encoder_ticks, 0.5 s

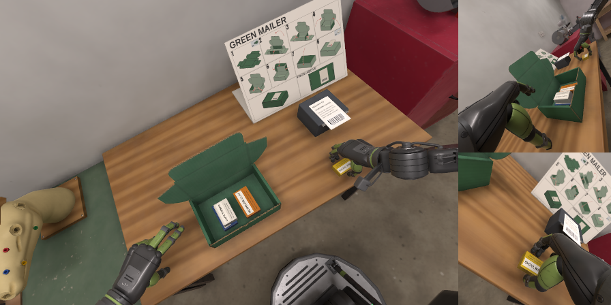R joints 18 73 -49 129 22 -61 70, 381 -296 19, 0 0 -100, 100 -9 0, 49, tips 15 15 125, 24 79 125, 7 79 126, -10 40 66, -22 40 59. L joints 22 66 -25 102 121 -47 -60, 467 245 154, 24 -44 -87, -43 75 -50, 96, tips 15 12 123, 24 -105 125, 7 -106 125, -10 -41 66, -21 -40 60. Torso joints 424. Base. Camera 291 74 729, 46 -15 -88, -58 -80 -17
2253,2876,1488,3515,2301,1354,2845,49,15,15,125,24,79,125,7,79,126,-10,40,66,-22,40,59,2295,2798,1765,3214,3425,1517,1366,96,15,12,123,24,-105,125,7,-106,125,-10,-41,66,-21,-40,60,424,0,0,2048

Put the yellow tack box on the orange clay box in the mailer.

2251,2873,1487,3513,2296,1355,2846,39,15,19,125,24,73,126,7,73,126,-10,40,66,-21,40,59,2295,2797,1765,3213,3425,1517,1366,96,15,13,123,24,-106,124,7,-106,125,-10,-41,67,-21,-40,60,424,0,0,2048
